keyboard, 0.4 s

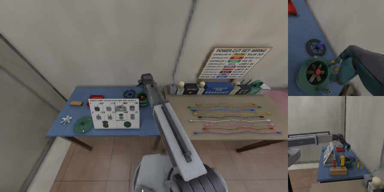R -20 673 663, 11 99 1, -43 4 90, 19, tips 15 21 122, 15 74 123, 6 36 87, -9 32 78, -19 32 70. Base. Camera 893, 0 77 64, 100 0 0

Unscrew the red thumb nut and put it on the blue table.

> f25 k2 e3 l5
